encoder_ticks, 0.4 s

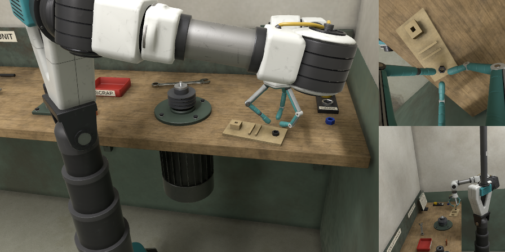R joints 76 47 -88 92 -101 82 -103, 523 -188 30, -1 0 -100, 85 -52 0, 31, tips 0 -22 168, 19 11 168, -19 11 167. Torso joints 413. Base. Camera -168 -813 598, 46 73 -51, 83 -56 -6
2909,2578,1051,3094,902,2983,881,31,0,-22,168,19,11,168,-19,11,167,413,0,0,2048

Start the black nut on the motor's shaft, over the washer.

2879,2571,1041,3073,882,2949,856,31,0,-22,168,19,11,168,-18,11,167,413,0,0,2048
